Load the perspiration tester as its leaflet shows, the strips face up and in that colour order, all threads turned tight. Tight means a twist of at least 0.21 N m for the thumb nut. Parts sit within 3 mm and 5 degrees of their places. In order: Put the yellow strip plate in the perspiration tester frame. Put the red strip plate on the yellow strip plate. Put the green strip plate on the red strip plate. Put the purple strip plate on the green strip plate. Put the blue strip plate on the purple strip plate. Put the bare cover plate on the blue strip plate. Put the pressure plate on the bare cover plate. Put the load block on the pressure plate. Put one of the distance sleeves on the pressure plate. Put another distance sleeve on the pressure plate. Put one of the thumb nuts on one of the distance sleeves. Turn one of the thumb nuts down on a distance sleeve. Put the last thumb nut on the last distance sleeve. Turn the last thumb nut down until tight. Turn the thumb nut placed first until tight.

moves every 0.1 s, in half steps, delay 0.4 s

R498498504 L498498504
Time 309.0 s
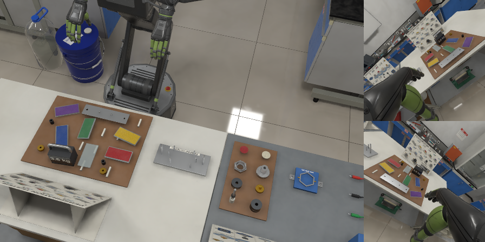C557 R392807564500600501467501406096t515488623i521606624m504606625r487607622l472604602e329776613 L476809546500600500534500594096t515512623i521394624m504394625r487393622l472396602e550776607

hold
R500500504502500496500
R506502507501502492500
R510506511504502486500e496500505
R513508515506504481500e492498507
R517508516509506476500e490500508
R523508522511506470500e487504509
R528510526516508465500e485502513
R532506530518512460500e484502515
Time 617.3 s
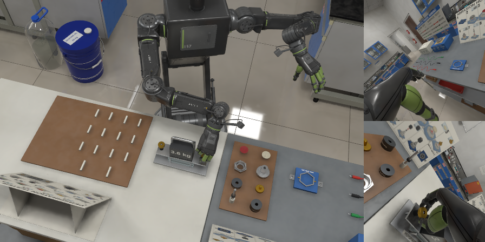C557 R529860436473596504486500401023t510526624i524565626m505563625r490543556l478541551e474814490 L635816499516597480441525577096t515512623i521394624m504394625r487393622l472396602e653807586

Rt503501500m501501500l501499505
R495498502500492500500l500499504
R497498503500480500500r500500502l500499504
R497498503500470500500r500500502l500500502
R496498505500466500500r500500502
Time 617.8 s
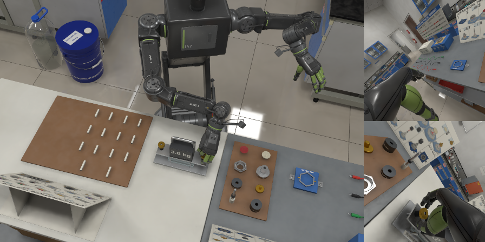C557 R530859436473596504486500401038t513520624i524572625m506574625r490541559l478540554e475814490 L635816500516597480441525577096t515512623i521394624m504394625r487393622l472396602e653807586

R494498504500466500500r500500502l501500501
R495498502501466498500
R495498502501466498500
R497498503500466500500
R497498503500466500500
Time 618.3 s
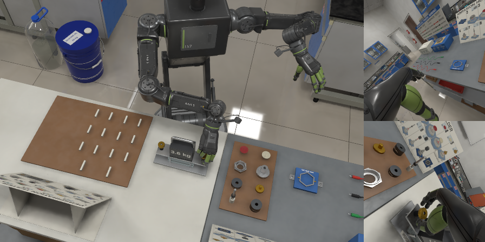C557 R529859436472596499505500400036t515521624i524572625m506572625r490540565l478539559e468814490 L635816499516597480441525577096t515512623i521394624m504394625r487393622l472396602e653807586

R495496502501468498500e466492502
R495496502499476497500
R497496503498488499500
R497500501500496500500
hold
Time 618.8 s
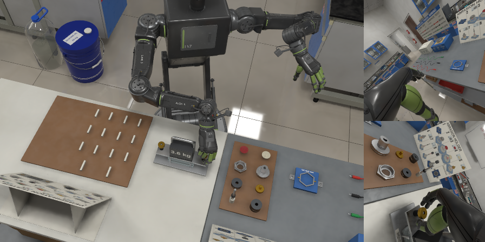C557 R529860436474596491536501407036t515521624i524572625m506572625r490540566l479539560e459815490 L635816499516597480441525577096t515512623i521394624m504394625r487393622l472396602e653807586

R499498502
Rt500504500i500495500m500496500
hold
Rt500504500i500495500m500496500
Rt500504500i500494500m500496500
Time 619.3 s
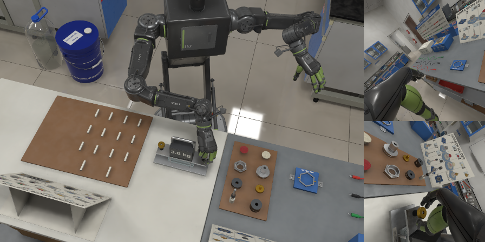C557 R528859436476596488547501412036t515521624i524572625m506572625r490540566l479539560e455814490 L635816499516597480441525577096t515512623i521394624m504394625r487393622l472396602e653807586

Rt500499500i500495500m500496500
Ri500499500m500496500
Rm500496500
Rm500496500
Rt501502500i499497499m501500500
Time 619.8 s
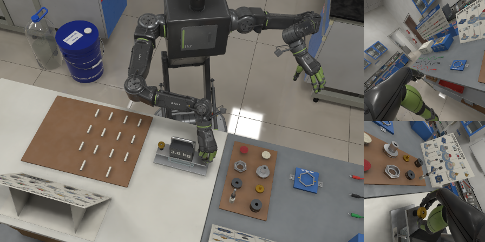C557 R528859436476596488547501412027t515525624i524566626m506567625r490540566l479539560e455814490 L635816500516597480441525577096t515512623i521394624m504394625r487393622l472396602e653807586

Rt501514497i499492498m500495498r500500499l500500499
Rt502521495i498488497m500492496r500500497l500500497
Rt502521494m499490496l501500497
R499498502500508500500t503524492i498486495m499489495r500500497
R499498502500520500500t504527490i497484494m499488494r500500497l501501497
R501498503500530500500
R501496503500534500500t505529489i497483494m500488494r500500497l500500498
R502496501500534500500t507533487i497482493m500486493r500501497l500500498
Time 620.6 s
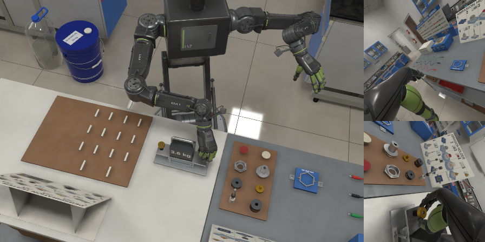C557 R528859436476596488547501412022t514526624i524564626m506563625r490540563l479539557e455814490 L635816499516597480441525577096t515512623i521394624m504394625r487393622l472396602e653807586

R502496501500534500500t508536484i497480492m500483492l500500498
R501496503500534500500t509538483i497480492m499482492r500501498l500501498
R501496503500534500500
R504496502499534502500t510538483m499482491r499501499l500501499
R504496502499534502500
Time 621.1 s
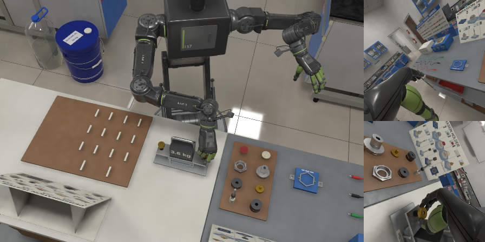C557 R529860436474596494523501403021t511527624i524563625m506563624r490540559l479540554e462815490 L635816499516597480441525577096t515512623i521394624m504394625r487393622l472396602e653807586

R504496502500528500500t512538483r499501499l500501499
hold
Rt514538483m497481491r500501499
hold
Rt514539482
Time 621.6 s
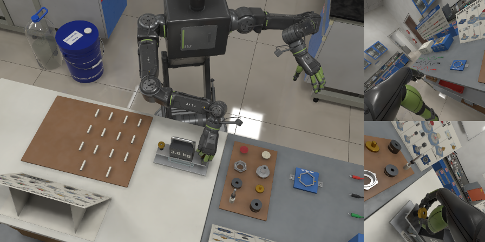C557 R529859436472596503489500401019t510527624i526561625m508563625r490541557l478541552e474815490 L635816499516597480441525577096t515512623i521394624m504394625r487393622l472396602e653807586

Rt507521494i497490497m499490496
Rt499500500i500499500m501500500
Rt499498500i500502500m501502500
Rt499496500i500504500m501504500
Rt502493500i500509500m500507500r500499502l500499501
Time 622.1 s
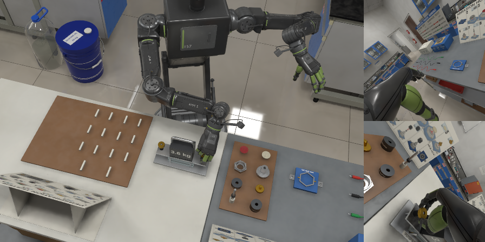C557 R529859436473596504486500401019t511527624i526561625m507563625r490542556l478542551e474815490 L635816499516597480441525577096t515512623i521394624m504394625r487393622l472396602e653807586

Rt504495500i499508500m499507499r500497503l501497503
Rt504498500i498505500m499506499r500498506l501498505
Ri498502500m499501500l500499503
R495498502500492500500t502501500r500500503l500500502
R495498502500480500500r500500502l500500502
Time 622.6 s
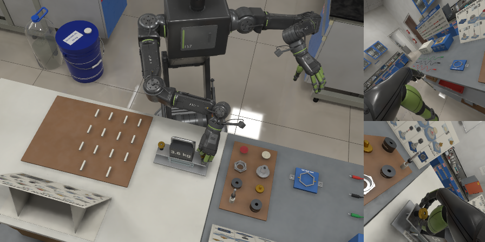C557 R530859436473596504486500401030t510523624i526566625m508569625r490542556l478541551e475815490 L635816500516597480441525577096t515512623i521394624m504394625r487393622l472396602e653807586

R494498504500470500500r500500502e469498497
R496498505500466500500r500500502
R497498503501466498500r500500502l501500502
R497498503501466498500r500500502
R495498502500466500500
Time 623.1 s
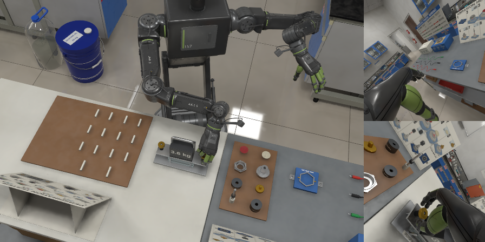C557 R529859436472596502493500400036t515521624i524572625m506573625r490540562l478539556e472815490 L635816500516597480441525577096t515512623i521394624m504394625r487393622l472396602e653807586

R495498502500466500500l500500501
R495498502500468500500e466496502
R495496502499468497500
R497496503499474497500
hold
